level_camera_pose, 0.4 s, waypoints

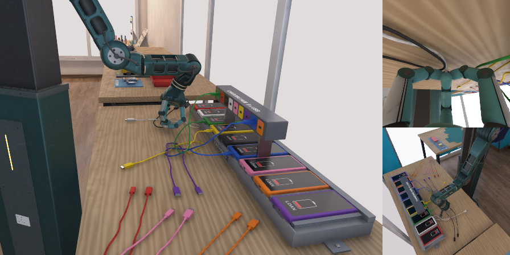R -79 386 993, -22 84 -50, 45 -37 -82, 11, tips 0 -15 137, 14 8 137, 10 -6 123. Base. Camera 412, 2 36 93, 100 -4 0
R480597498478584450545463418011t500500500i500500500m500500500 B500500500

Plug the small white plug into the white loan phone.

R491598512510577436581456460000t500519486i474485478m503498499 B500500501
